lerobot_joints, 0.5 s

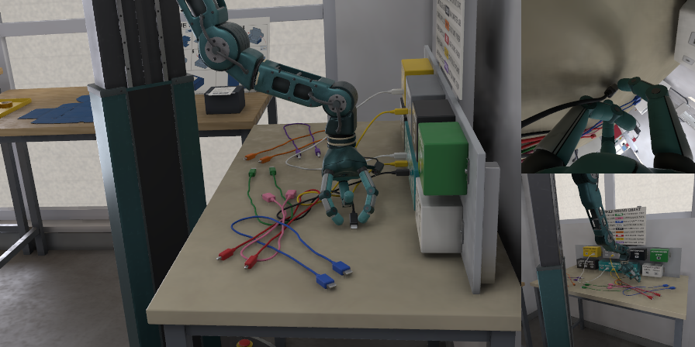R joints -43 16 56 0 -72 73, 427 204 13, 56 -31 -77, 67 -37 64, 37, tips 0 29 106, 22 13 152, -22 13 153. Torso joints 834. Base. Camera 1424 -544 554, -83 46 -33, 51 86 -7
{"j1.pos": -43.4, "j2.pos": 15.8, "j3.pos": 56.2, "j4.pos": 0.0, "j5.pos": -72.0, "j6.pos": 72.7, "grip.pos": 25, "thumb_x.pos": 0.0, "thumb_y.pos": 29.4, "thumb_z.pos": 106.4, "index_x.pos": 22.2, "index_y.pos": 12.8, "index_z.pos": 152.5, "middle_x.pos": -22.4, "middle_y.pos": 12.9, "middle_z.pos": 152.8, "t1.pos": 834.1, "forward.pos": 0.0, "left.pos": 0.0, "turn_left.pos": 0.0}

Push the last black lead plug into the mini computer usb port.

{"j1.pos": -44.4, "j2.pos": 16.2, "j3.pos": 55.5, "j4.pos": 0.0, "j5.pos": -71.7, "j6.pos": 74.1, "grip.pos": 25, "thumb_x.pos": 0.0, "thumb_y.pos": 29.4, "thumb_z.pos": 106.4, "index_x.pos": 22.1, "index_y.pos": 12.7, "index_z.pos": 152.2, "middle_x.pos": -22.3, "middle_y.pos": 12.9, "middle_z.pos": 152.9, "t1.pos": 834.1, "forward.pos": 0.0, "left.pos": 0.0, "turn_left.pos": 0.0}
